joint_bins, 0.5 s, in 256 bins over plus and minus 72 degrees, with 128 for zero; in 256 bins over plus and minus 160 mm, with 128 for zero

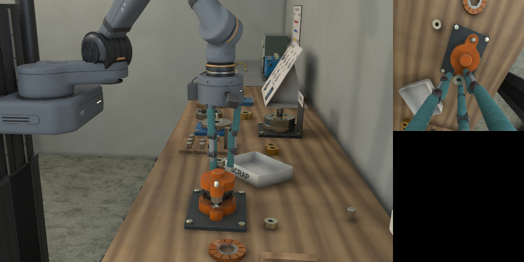R joints -24 55 31 109 -12 45 166, 510 -116 953, 0 0 -100, -46 -89 0, 35. Torso joints 803. Base. Camera 549 -1053 1295, -9 96 -28, 100 10 0

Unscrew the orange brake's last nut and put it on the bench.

137 117 126 133 128 126 59 1 128 128 128 128
